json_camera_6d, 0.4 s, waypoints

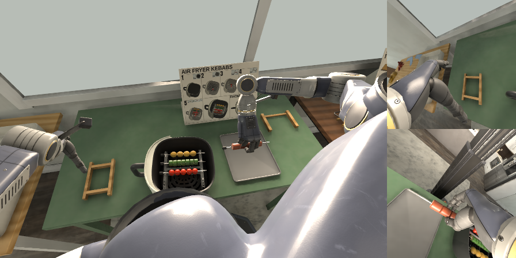R 215 61 692, 1 61 79, 15 78 -60, 19, tips 15 29 124, 24 63 126, 6 63 125, -10 42 56, -22 42 51. L -385 83 563, 0 60 80, 69 58 -44, 96, tips 17 31 114, 23 -122 116, 4 -123 122, -14 -122 116, -34 -117 93. Base. Camera 1573, 0 -60 -80
{"right": {"position": [0.215, 0.061, 0.692], "rotation": [0.989, -0.125, 0.080, 0.148, 0.784, -0.603], "gripper": 0.019, "thumb": [0.015, 0.029, 0.124], "index": [0.024, 0.063, 0.126], "middle": [0.006, 0.063, 0.125], "ring": [-0.010, 0.042, 0.056], "little": [-0.022, 0.042, 0.051]}, "left": {"position": [-0.385, 0.083, 0.563], "rotation": [0.728, -0.548, 0.411, 0.685, 0.582, -0.438], "gripper": 0.096, "thumb": [0.017, 0.031, 0.114], "index": [0.023, -0.122, 0.116], "middle": [0.004, -0.123, 0.122], "ring": [-0.014, -0.122, 0.116], "little": [-0.034, -0.117, 0.093]}, "base": [0.000, 0.000, 0.000]}

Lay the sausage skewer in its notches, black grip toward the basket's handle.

{"right": {"position": [0.081, 0.106, 0.649], "rotation": [0.995, -0.091, 0.048, 0.101, 0.776, -0.623], "gripper": 0.005, "thumb": [0.016, 0.040, 0.121], "index": [0.023, 0.056, 0.124], "middle": [0.006, 0.058, 0.123], "ring": [-0.010, 0.042, 0.056], "little": [-0.022, 0.042, 0.051]}, "left": {"position": [-0.386, 0.084, 0.563], "rotation": [0.728, -0.549, 0.410, 0.685, 0.582, -0.438], "gripper": 0.096, "thumb": [0.017, 0.031, 0.114], "index": [0.023, -0.124, 0.114], "middle": [0.004, -0.122, 0.122], "ring": [-0.014, -0.122, 0.116], "little": [-0.034, -0.117, 0.093]}, "base": [0.000, 0.000, 0.000]}
